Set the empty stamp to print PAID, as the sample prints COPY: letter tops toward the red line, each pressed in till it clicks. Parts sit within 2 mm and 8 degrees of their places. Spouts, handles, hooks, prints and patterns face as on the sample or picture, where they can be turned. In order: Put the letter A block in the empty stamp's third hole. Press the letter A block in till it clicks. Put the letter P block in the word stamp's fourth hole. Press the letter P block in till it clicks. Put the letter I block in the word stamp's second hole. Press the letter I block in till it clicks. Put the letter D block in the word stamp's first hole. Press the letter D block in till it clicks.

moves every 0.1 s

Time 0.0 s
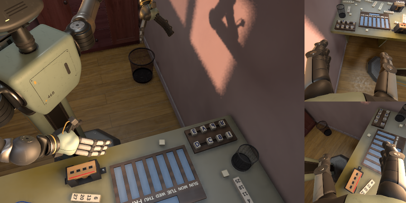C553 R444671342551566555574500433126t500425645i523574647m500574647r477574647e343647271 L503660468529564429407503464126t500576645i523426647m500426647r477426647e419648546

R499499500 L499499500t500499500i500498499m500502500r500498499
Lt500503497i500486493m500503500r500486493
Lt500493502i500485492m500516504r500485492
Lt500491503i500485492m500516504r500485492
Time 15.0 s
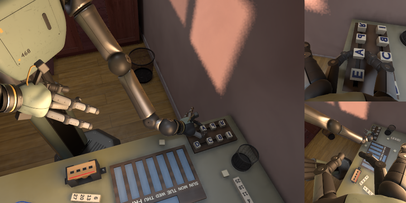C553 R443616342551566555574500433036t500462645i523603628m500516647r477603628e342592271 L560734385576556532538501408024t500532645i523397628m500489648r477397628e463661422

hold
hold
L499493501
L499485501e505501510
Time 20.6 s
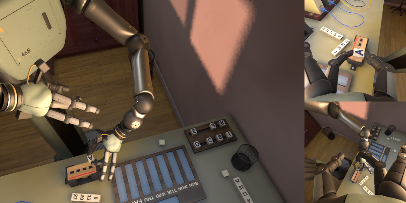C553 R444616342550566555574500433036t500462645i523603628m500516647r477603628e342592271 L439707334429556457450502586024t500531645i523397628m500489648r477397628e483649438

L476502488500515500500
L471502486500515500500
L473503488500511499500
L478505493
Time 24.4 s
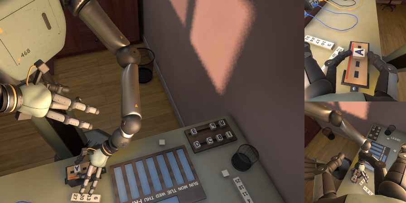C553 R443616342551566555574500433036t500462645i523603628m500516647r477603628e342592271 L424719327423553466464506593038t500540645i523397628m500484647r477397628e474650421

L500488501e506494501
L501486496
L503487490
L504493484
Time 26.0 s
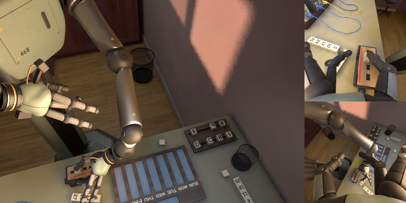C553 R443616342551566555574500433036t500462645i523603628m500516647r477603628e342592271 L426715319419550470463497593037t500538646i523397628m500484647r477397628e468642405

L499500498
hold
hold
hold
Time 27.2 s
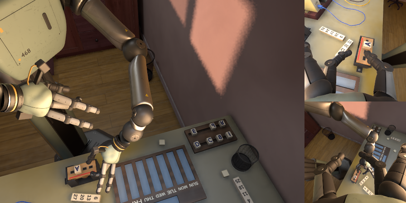C553 R444616342551566555574500433036t500462645i523603628m500516647r477603628e342592271 L441708326432563463453500588032t500533647i523397628m500484647r477397628e482643424

L518496511506487489500
L520496512506486491500e511497523
L523497514505484493500
L525498516504483495500
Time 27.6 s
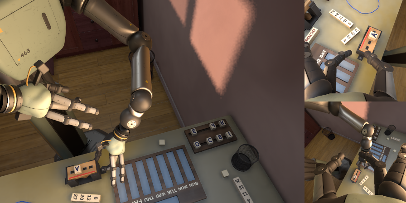C553 R443616342551566555574500433036t500462645i523603628m500516647r477603628e342592271 L450706330450575457435501576032t500533647i523397628m500484647r477397628e486643435

L525498517503482497500
L526498516502482498500
L527499516501482499500
L526499516500482500500
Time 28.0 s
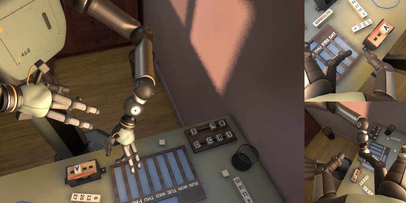C553 R444616342551566555574500433036t500462645i523603628m500516647r477603628e342592271 L462706336466578448417501556032t500533647i523397628m500484647r477397628e488645448

L527499516500482500500
L527500516501482500500
L527499516501482500500
L527499516500482499500e500500523
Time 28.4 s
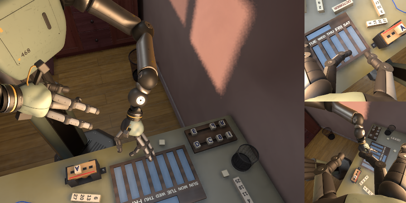C553 R444616342551566555574500433036t500462645i523603628m500516647r477603628e342592271 L475706343481579442405500531032t500533647i523397628m500484647r477397628e488647459

L527499516500481499500e499499522
L526500516500481500500e498501519
L527499515500481500500
L527499515500482500500
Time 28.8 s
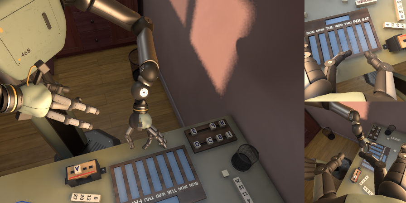C553 R443616342550566555574500433036t500462645i523603628m500516647r477603628e342592271 L487706349499579439400501503032t500533647i523397628m500484647r477397628e487647468

L527499515500482500500
L527500516500482500500
L527499516500481500500
L527499515500481500500
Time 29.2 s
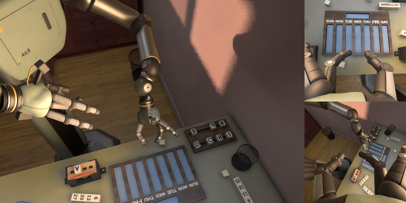C553 R444616342551566555574500433036t500462645i523603628m500516647r477603628e342592271 L500706355515579441403500476032t500533647i523397628m500484647r477397628e486647474

L527499515500481500500e489512504
L527499515500481500500e483520502
L526500515500482500500e482521499
L526499515501482499500e483520496
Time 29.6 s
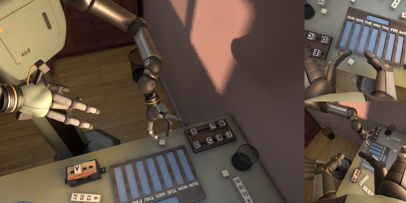C553 R444616342550566555574500433036t500462645i523603628m500516647r477603628e342592271 L512706361530579447414500450032t500533647i523397628m500484647r477397628e480654476

L527499515501481500500e482520493
L527499514500481500500e482519491
L527500514500481500500e482518489
L527500515500481500500e483517487
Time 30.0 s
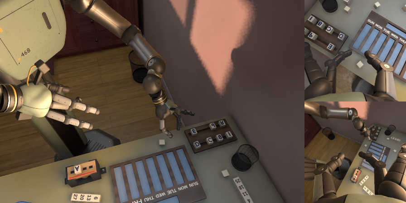C553 R444616342550566555574500433036t500462645i523603628m500516647r477603628e342592271 L525706367544580459431500427032t500533647i523397628m500484647r477397628e472662472

L527499515500482500500e485515486
L527499515501482500500e488511486
L527499514501481499500e492507487
L527499514500481499500e497503489
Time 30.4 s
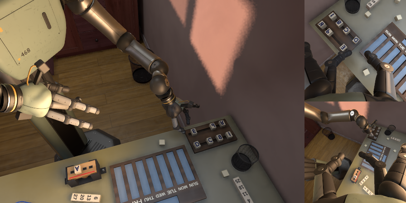C553 R444616342551566555574500433036t500462645i523603628m500516647r477603628e342592271 L537706373553580473454500411032t500533647i523397628m500484647r477397628e466668466

L527500514500481499500e502500489
L528501514500481499500e506497489
L527502513499482498500e509495489
L527503514499482498500e511492489
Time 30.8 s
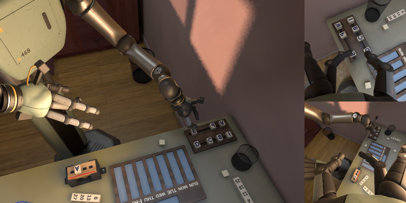C553 R444616342551566555574500433036t500462645i523603628m500516647r477603628e342592271 L550707379559580488480500402032t500533647i523397628m500484647r477397628e467667462

L526505514500482497500e513491488
L524506512500482495500e513490487
L522508511500483492500e514489486
L519508510501486491500e513488486
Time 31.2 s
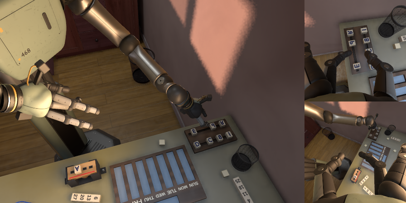C553 R444616342551566555574500433036t500462645i523603628m500516647r477603628e342592271 L560710384564577502504500400032t500533647i523397628m500484647r477397628e472663457

L511504507501492494500
L504500503500497497500
hold
hold
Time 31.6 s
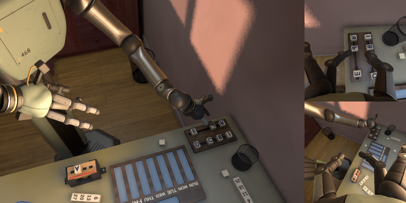C553 R444616342551566555574500433036t500462645i523603628m500516647r477603628e342592271 L564712386568572510515500401032t500533647i523397628m500484647r477397628e475661455

L499499501
hold
hold
L499500500
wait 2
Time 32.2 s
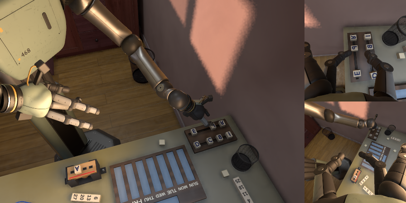C553 R444616342550566555574500433036t500462645i523603628m500516647r477603628e342592271 L564712386568572510514500401032t500533647i523397628m500484647r477397628e474661455

L499499502
hold
L503503503501497497500
L509509505502492491500e504495480
L513515506503489487500e501495468
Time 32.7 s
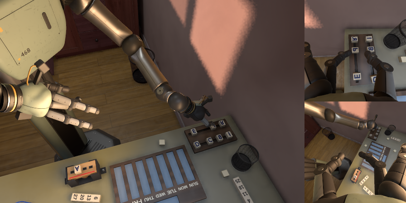C553 R443616342551566555574500433036t500462645i523603628m500516647r477603628e342592271 L566714387572568515520500402032t500533647i523397628m500484647r477397628e475660452

L513519507503489486500e496496458
L512520507503491488500e491496456
L507520505502495492500e489497460
L503518504e490498470
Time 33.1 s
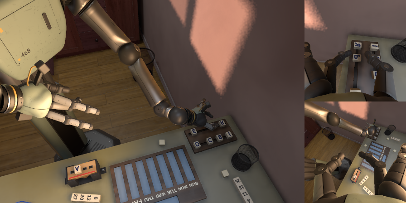C553 R444616342550566555574500433036t500462645i523603628m500516647r477603628e342592271 L572723389579555527532500405032t500533647i523397628m500484647r477397628e472659435

L500513503e492499479
L499507503
hold
hold
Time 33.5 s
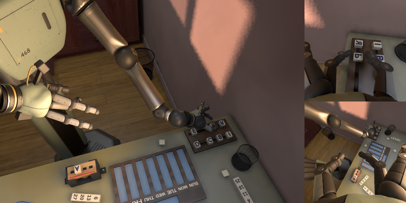C553 R443616342551566555574500433036t500462645i523603628m500516647r477603628e342592271 L572727389580554527532500405032t500533647i523397628m500484647r477397628e470659431

L499499501
hold
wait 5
L500498503
L500498503501500500500
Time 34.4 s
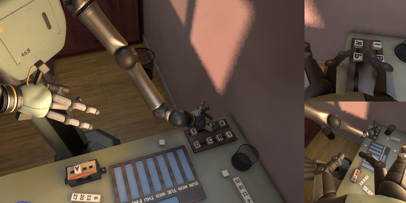C553 R444616342551566555574500433036t500462645i523603628m500516647r477603628e342592271 L572726390580554527532500405032t500533647i523397628m500484647r477397628e470659431

hold
hold
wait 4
Lt500504499
Lt500505498
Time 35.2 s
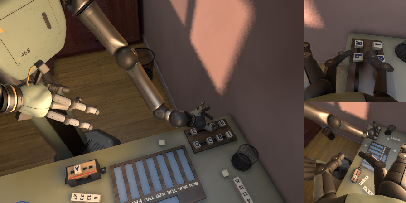C553 R444616342551566555574500433036t500462645i523603628m500516647r477603628e342592271 L572726390580554528532501405033t500535647i523397628m500484647r477397628e470659430

Lt500505498
Lt500504499
hold
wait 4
L499502502
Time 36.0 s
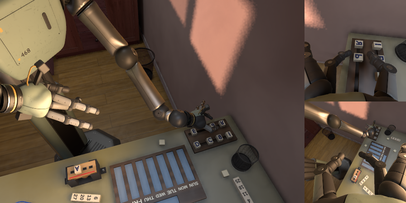C553 R444616342551566555574500433036t500462645i523603628m500516647r477603628e342592271 L572726390580554528532501405037t500539645i523397628m500484647r477397628e470659430

L499505502
L499509502500501500500
L498511502500501501500e495497486
L498511502e495496485
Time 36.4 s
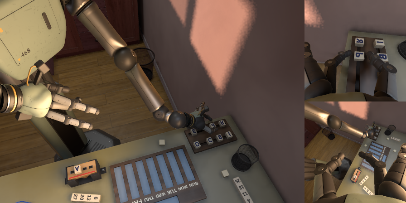C553 R444616342551566555574500433036t500462645i523603628m500516647r477603628e342592271 L572731390579554527532501405037t500539645i523397628m500484647r477397628e469659427

L498508502e497495487
L499505502e498494488
L499504502e499494489
Le500496493
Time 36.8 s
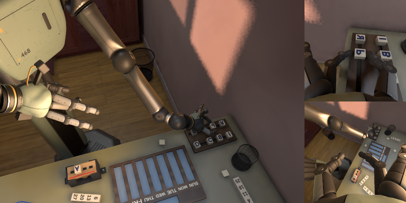C553 R444616342551566555574500433036t500462645i523603628m500516647r477603628e342592271 L572734390579555527532501405037t500539645i523397628m500484647r477397628e468657423

L499499502500501500500
hold
hold
Lt500494500m500508500
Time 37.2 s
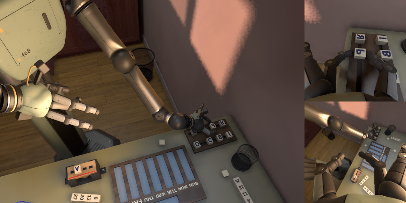C553 R444616342551566555574500433036t500462645i523603628m500516647r477603628e342592271 L572734390580555526531501405037t500539645i523397628m500484647r477397628e468657423

Lm500510499
Lm500509498
hold
Lt500495499m500506497
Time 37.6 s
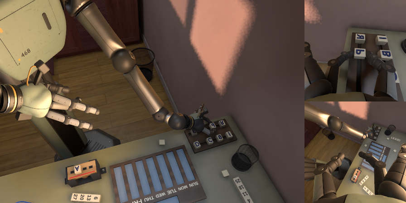C553 R444616342551566555574500433036t500462645i523603628m500516647r477603628e342592271 L572734390580555526531501405027t500535645i523397628m500491647r477397628e468657423

Lt500493499m500508496
Lt500491498m500510495
Lt500489498m500512494
Lt500488497m500513494
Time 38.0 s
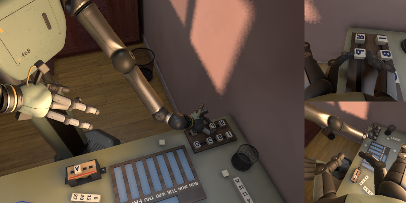C553 R444616342551566555574500433036t500462645i523603628m500516647r477603628e342592271 L572734390580555526531501405025t500534645i523397628m500492646r477397628e468657423

Lt500487497
hold
hold
L499492502
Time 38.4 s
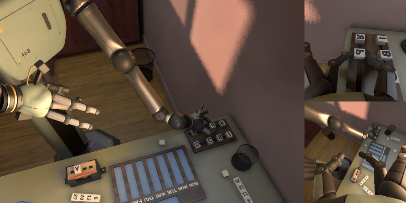C553 R444616342551566555574500433036t500462645i523603628m500516647r477603628e342592271 L572734390580555526531501405024t500533645i523397628m500491646r477397628e468657423

L499484502
L498472502
L495462501500502500500
L489461498500508500500
